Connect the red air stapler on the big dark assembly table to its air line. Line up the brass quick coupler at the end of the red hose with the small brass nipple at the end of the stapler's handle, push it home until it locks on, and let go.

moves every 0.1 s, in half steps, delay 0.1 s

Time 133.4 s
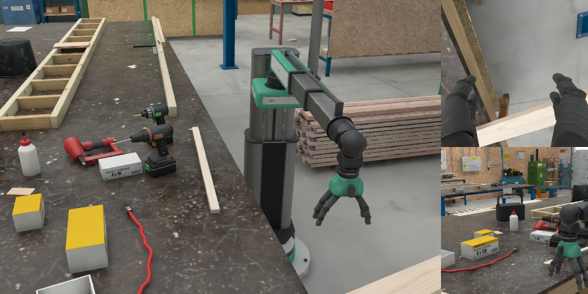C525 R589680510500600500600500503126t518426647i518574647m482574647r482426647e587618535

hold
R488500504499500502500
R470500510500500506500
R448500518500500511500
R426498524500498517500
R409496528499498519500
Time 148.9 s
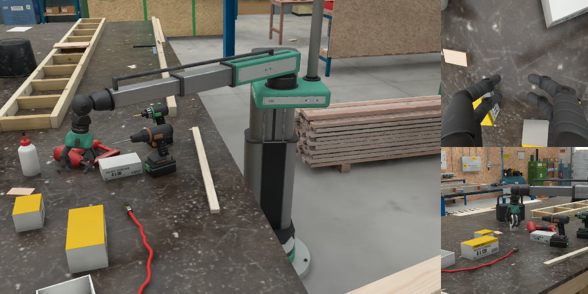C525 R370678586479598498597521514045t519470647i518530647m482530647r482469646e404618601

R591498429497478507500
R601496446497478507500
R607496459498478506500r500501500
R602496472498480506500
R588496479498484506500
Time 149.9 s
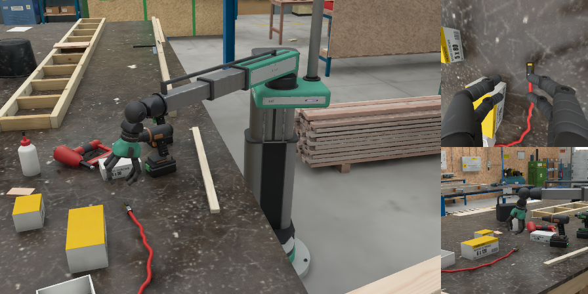C525 R412677566472595487586531541043t519470647i518530647m482530647r482471646e445618593

hold
hold
R507502498500496500500
R513500499500494500500
R513500499500496500500
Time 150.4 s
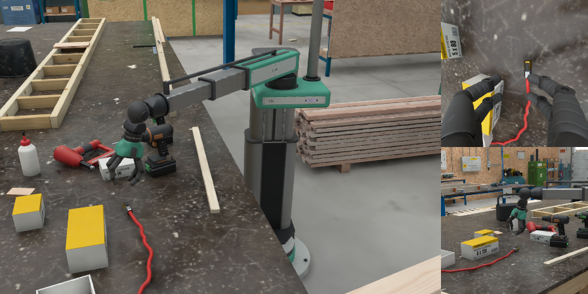C525 R414677565473595486585531544043t519470647i518530647m482530647r482471646e447618593

R507500498500496500500
hold
hold
hold
R501504503
R502514501e502516501
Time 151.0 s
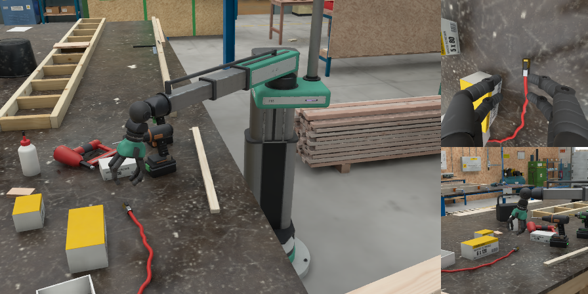C525 R415677565473595485584531545043t519470647i518530647m482530647r482471646e448618593

R500530500e500530500
R498544499e498540499
R500552500e494544498
R500558500e494544498
R500556500e494542498
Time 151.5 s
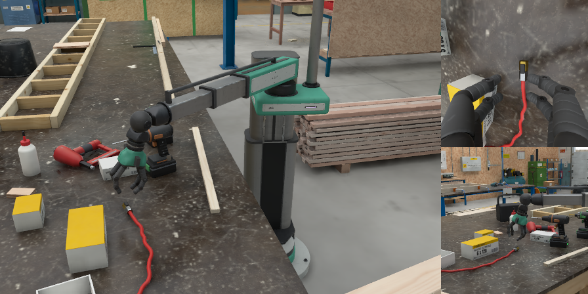C525 R416687565474595486584530546043t519470647i518530647m482530647r482471646e448627593

R500554500e498542499
R500552500e500542500
R500552500e500542500
R500554500e500542500
R500548500e502542501
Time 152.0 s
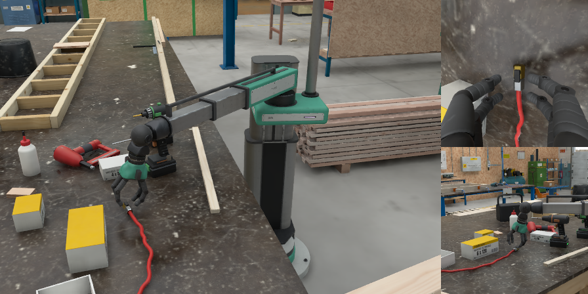C525 R415699565474596486584530546043t519470647i518530647m482530647r482471646e448639593

R500536500e506538502
R500518500e504520501
R500504500
hold
Rm500503501
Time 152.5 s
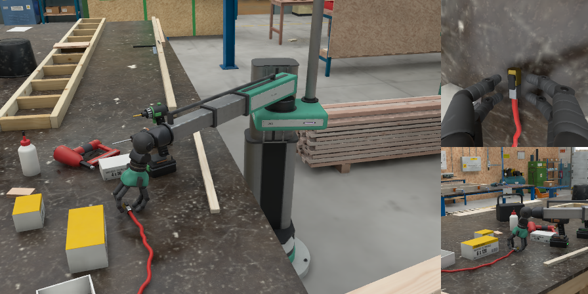C525 R416705565473595486584531545041t519470647i518527646m482527646r482471646e449647593

Ri500503501
Rt500503500i500500501m500500501r500502500
R496504499501500498500t500506500i500497501m500497501r500505500
R494506500502502494500
R490508498505502493500t500506500i500497501m500497501r500505500
R490508498506502491500t500506500i500497501m500497501r500505500
Rt500506500i500497501m500497501
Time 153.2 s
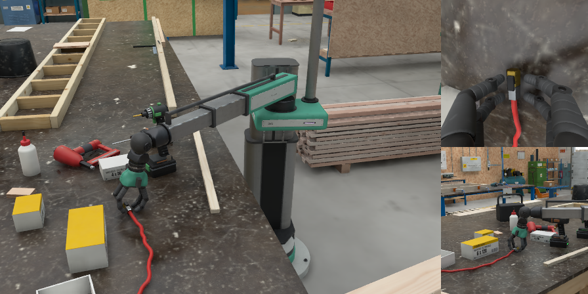C525 R416706566477597488585526545030t519477647i518523645m482523645r482475646e446647592

Rt500503499i500498501m500498501r500504500
Rt500499500i500498502m500498502r500504501
Ri500503502m500498502r500504500
Rr500505500
Rt500511496i500489496m500489496r500515494
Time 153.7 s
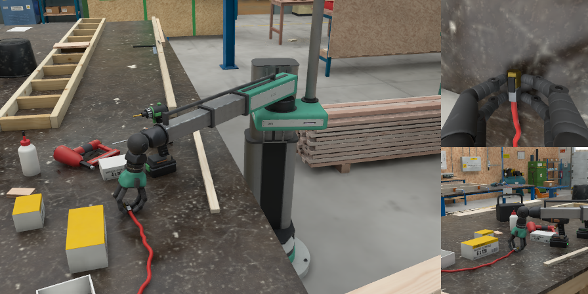C525 R416706566480597489586523545022t519480647i518518645m482518645r482480647e444647591

Rt500524489i500472486m500472486r500532483
Rt500533481i500458474m500459473r500545470
hold
Rt500530483
Ri500461476m500461475
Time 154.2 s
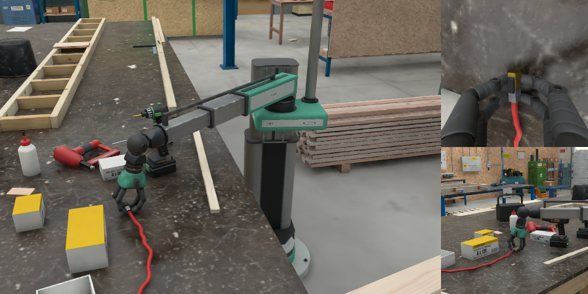C525 R415707566479597489586524545015t519484645i518516644m482515644r482484646e444647591

R500494500m500461476
R500486500e498486499
R500474500e498474499
R500462500e500464500
R500452500e502458501
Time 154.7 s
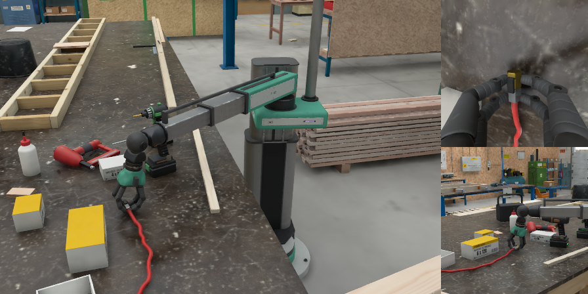C525 R415704565479597489586524545015t519484645i518516644m482515644r482484646e444644591

R500444500e504456501
R500444500e505458504
R500446500e502458501
R500444500e502458501
R502446501e500458500
